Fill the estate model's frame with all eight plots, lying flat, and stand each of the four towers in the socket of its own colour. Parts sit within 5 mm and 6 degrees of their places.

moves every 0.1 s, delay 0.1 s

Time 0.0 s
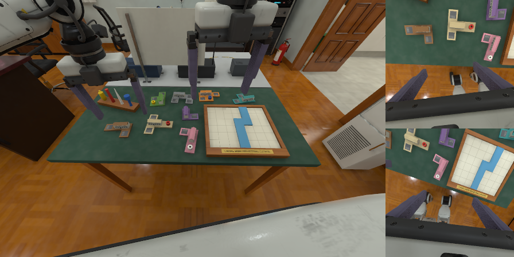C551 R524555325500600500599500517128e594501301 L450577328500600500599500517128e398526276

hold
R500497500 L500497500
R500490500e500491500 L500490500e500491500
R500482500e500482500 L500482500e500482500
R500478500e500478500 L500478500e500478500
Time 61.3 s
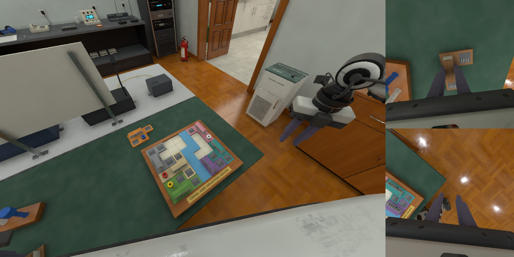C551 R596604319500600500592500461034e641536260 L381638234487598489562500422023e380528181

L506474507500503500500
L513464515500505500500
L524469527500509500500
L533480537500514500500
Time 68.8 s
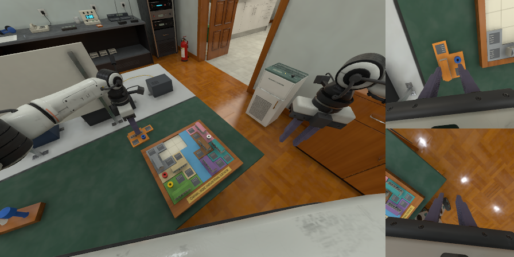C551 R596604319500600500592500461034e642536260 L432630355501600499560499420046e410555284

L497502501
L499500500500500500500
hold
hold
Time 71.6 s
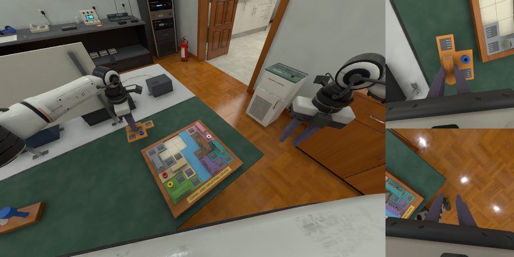C551 R596604319500600500592500461034e641536260 L437624353499600500532501405023e408552283

L524497491500538499500
L524500491500538499500
L524500491500538500500
L524500491500538500500
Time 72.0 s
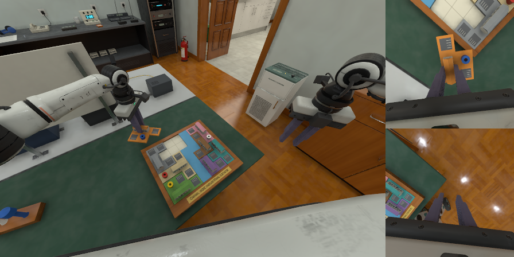C551 R596604319500600500592500461034e641536260 L449624348500600501467500406023e409552284

L524500491499538500500
L524500491499538500500
L524500491500538500500
L524499491500538499500
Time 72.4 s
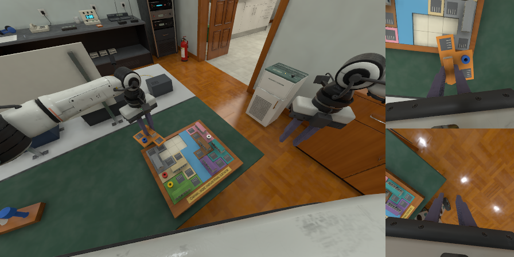C551 R596604319500600500592500461034e641536260 L459624344500600500420500440023e412552285

L524499491500538499500
L523500491500538500500
L523500491500538500500
L524500491500538500500
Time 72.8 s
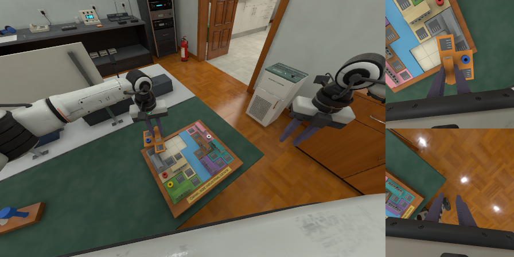C551 R596604319500600500592500461034e641536260 L470624340500600500400500495023e416551287

L524500491500538500500
L524499491500538500500
L523499490500538500500
L523500490500538500500
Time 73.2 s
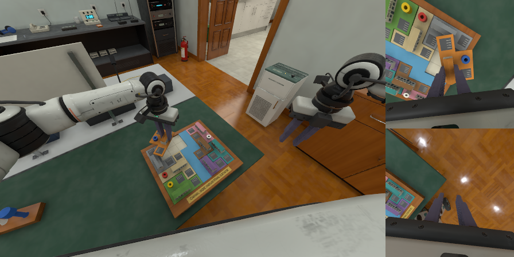C551 R596604319500600500592500461034e641536260 L479624337500600500411500545023e421551289

L522502492499536500500
L519506493499530500500
L513511495500521499500
L507516497500511499500
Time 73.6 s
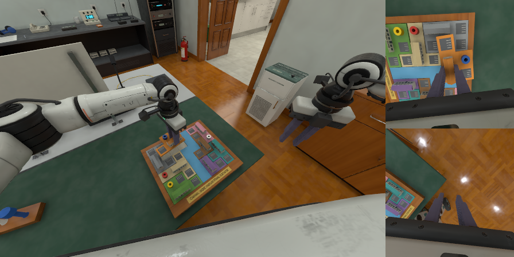C551 R596604319500600500592500461034e641536260 L487627333500600500441500581023e425552291

L503517499500504500500
L500513500
L500508500
hold
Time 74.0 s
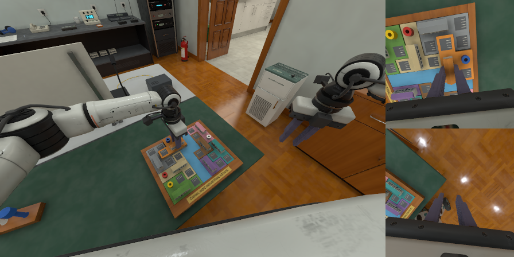C551 R596604319500600500592500461034e641536260 L488632333500600500443500582023e427554291

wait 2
L500500500
L500501500500501500500
L500503500
L500504500
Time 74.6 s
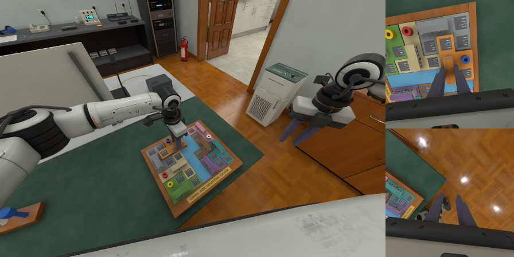C551 R596604319500600500592500461034e641536260 L488633333500600500443500582023e427555291

L500505500
L500505500
L500506500
hold
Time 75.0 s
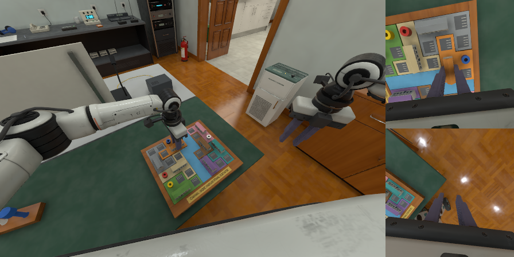C551 R596604319500600500592500461034e641536260 L488635333500600500443500582023e427556291

hold
hold
L500501500500500500511
hold
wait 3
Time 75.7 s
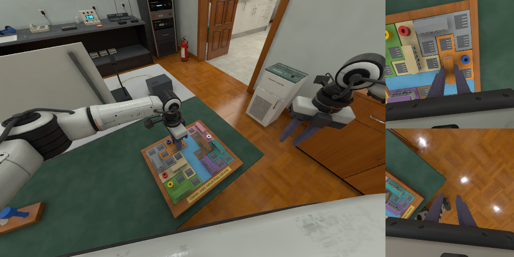C551 R596604319500600500592500461034e641536260 L488636333500600500443500582034e427556290

hold
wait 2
L500497500
L500492500
L500484500
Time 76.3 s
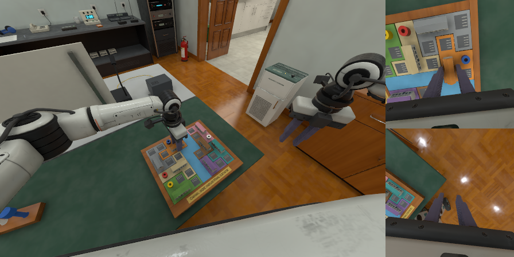C551 R596604319500600500592500461034e641536260 L488634333500600500443500582034e427555291

L499474500
L493471496500501500500
L482479489499505501500
L469489481499508502514
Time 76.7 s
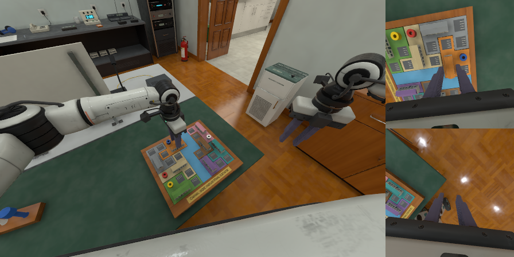C551 R596604319500600500592500461034e641536260 L486624332500600500445500583034e422550290

L455496472498512502500
L447499467498514503500
L444500465498515503500
L443501464498515504500
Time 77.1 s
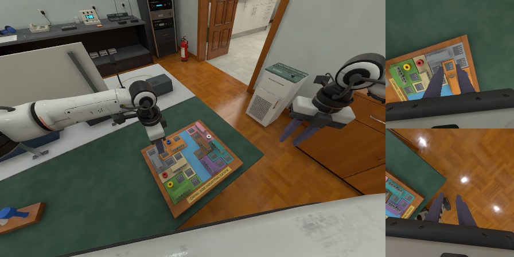C551 R596604319500600500592500461034e641536259 L462622317496600499464499593048e401548279

L443501465498515504500
L443500465498515504500
L443500465498515504500
L443501465498515504500
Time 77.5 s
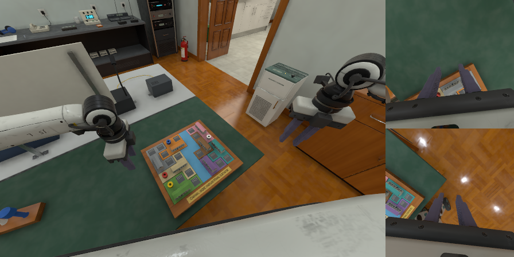C551 R596604319500600500592500461034e641536259 L437622302490600500486499599048e383545260

L443501465499515504500
L443500465499515504500
L443500466499515504500
L443501466500515504500
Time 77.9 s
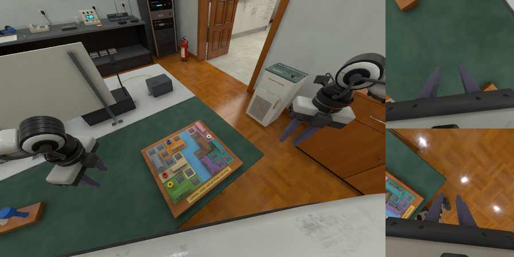C551 R596604319500600500592500461034e641536260 L412622287485599502510499600048e371542231

L444501466500515504500
L444500466500514504500
L444499466500514504500e509490431
L446499467500515503500e515493438
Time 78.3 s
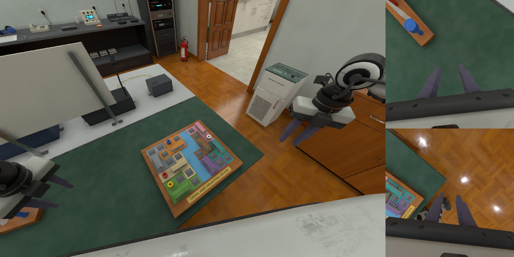C551 R596604319500600500592500461034e641536259 L390622273481598507529499596048e372537199

L450500470500514503500e518495447
L460500476501511503500
L476500485501506502500
L488500493500503501500
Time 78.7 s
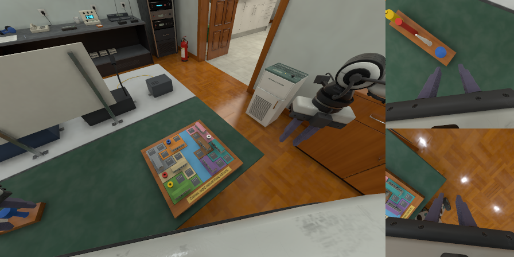C551 R596604319500600500592500461034e641536260 L370622261480597512546499589048e379535181

hold
hold
hold
L495502503
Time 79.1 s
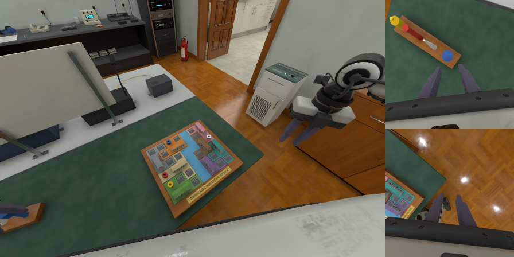C551 R596604319500600500592500461034e641536260 L369622261479597512548500588048e380535181

L489504505500499501500
L486506507
L485506509
L486505508
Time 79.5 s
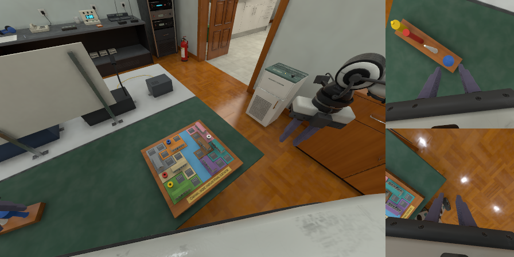C551 R596604319500600500592500461034e641536260 L363625264479597511547500588048e378535185

L489504505500501500460
L494503503500500500460
L497501502500500500460
hold
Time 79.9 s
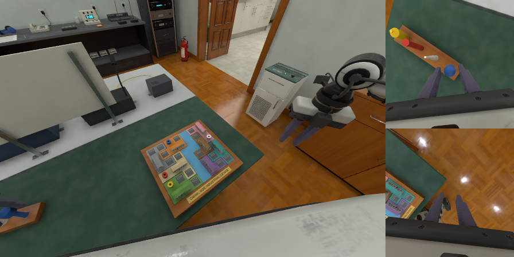C551 R596604319500600500592500461034e641536260 L360626265479597511547500588036e377535187

L499500501500500500471
hold
L500500500
hold
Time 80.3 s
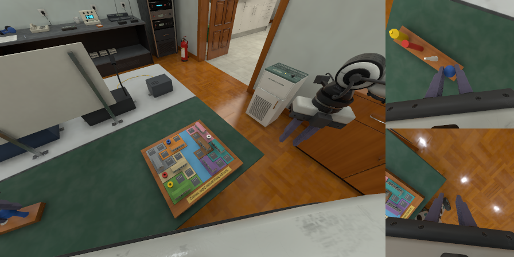C551 R596604319500600500592500461034e641536260 L359626265479597511547500588028e377535187

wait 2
L500495500
L500489500
L501478500
L503469501e503503493
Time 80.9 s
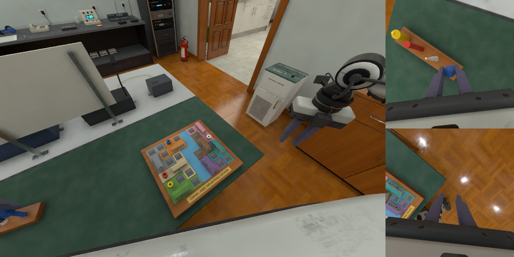C551 R596604319500600500592500461034e641536260 L360621265479597512547500588028e378535185

L511473506
L521483514
L535493524499501500500
L546498530
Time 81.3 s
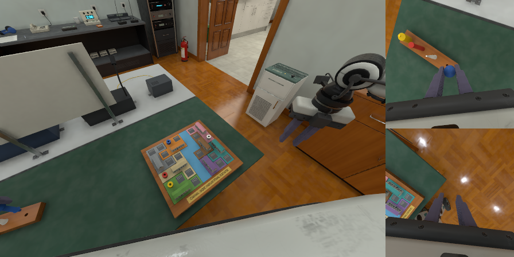C551 R596604319500600500592500461034e641536260 L369612272479597511548500588028e375536190

L551500533500501500500
L553500534501502500500
L553500534
L553501534500501499500
